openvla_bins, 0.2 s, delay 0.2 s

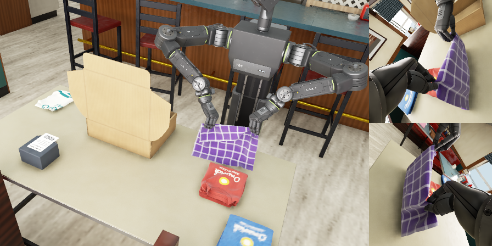R 120 15 1512, -14 87 48, 61 46 -65, 0, tips 12 35 105, 18 43 106, 3 41 105, -10 38 102, -24 40 92. L 303 30 1427, -14 87 48, 93 -5 37, 0, tips 14 -31 105, 17 -41 105, 2 -41 105, -10 -38 102, -23 -40 92. Base. Camera 1031, 9 -81 -58

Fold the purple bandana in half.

132 129 143 127 128 130 0 128 128 128 128 128 128 128 128 128 128 128 128 128 128 128 132 129 142 128 126 127 0 128 128 128 128 128 128 128 128 128 128 128 128 128 128 128 128 128 128
